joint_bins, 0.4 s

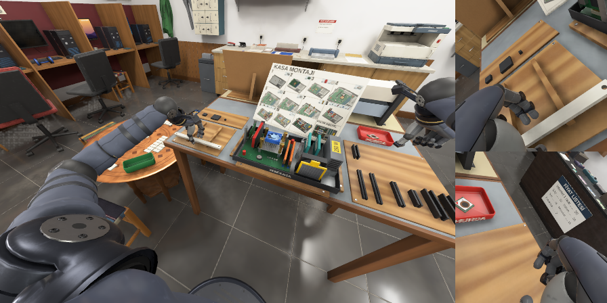R joints 98 24 -95 42 -119 84 -106, 747 -342 921, 0 1 -100, 56 -83 0, 25, tips 17 19 106, 16 75 108, 6 44 74, -10 40 66, -21 39 60. L joints 36 64 -24 103 58 -74 24, 557 406 835, 1 0 -100, -100 -1 -1, 36, tips 15 -21 124, 24 -72 125, 6 -72 125, -10 -41 66, -21 -39 60. Torso joints 545. Base. Camera 125 37 1263, 66 32 -68, 44 -90 0

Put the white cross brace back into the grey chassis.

128 128 128 128 128 128 128 67 128 128 128 128 128 128 128 128 128 128 128 128 128 128 128 127 128 128 127 127 129 128 83 128 125 128 128 131 128 128 132 128 128 128 128 128 128 128 128 128 128 128
